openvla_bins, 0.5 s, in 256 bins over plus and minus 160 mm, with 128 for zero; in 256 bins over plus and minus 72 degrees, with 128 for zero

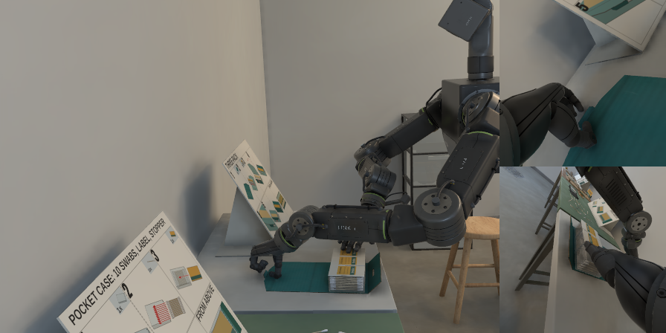R 307 220 1410, -1 99 10, -61 8 -79, 25, tips 47 87 62, 22 122 80, 4 128 86, -15 121 82, -34 103 71. L 35 272 1344, -13 96 25, 84 24 -49, 12, tips 15 -20 89, 15 -54 91, 5 -36 62, -8 -33 55, -18 -33 50. Base. Camera 532, -7 -98 -19

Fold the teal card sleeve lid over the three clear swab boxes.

129 133 130 128 128 128 36 128 128 128 128 128 128 128 129 127 128 128 128 128 128 128 130 125 126 126 129 125 52 128 128 128 128 128 128 128 128 128 128 128 128 128 128 128 128 128 128
